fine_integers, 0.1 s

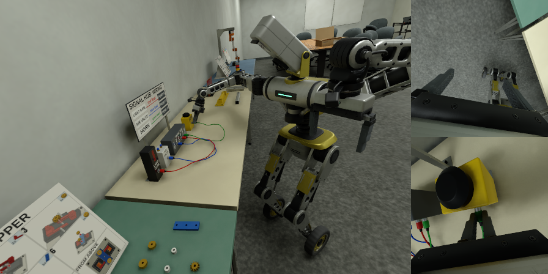R 327 -590 52, 44 -5 -90, -68 -67 -30, 14. L 374 369 306, 0 0 -100, 0 -100 0, 110. Base. Camera 871 602 599, -40 -79 -46, -84 52 -14
32684,-59039,5172,-26722,11974,-6479,1394,37426,36919,30616,-31412,-21,-4,11000,0,0,0

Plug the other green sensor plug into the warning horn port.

32520,-58843,5214,-26728,11944,-6435,0,37394,36972,30613,-31415,-22,-9,11000,0,0,0
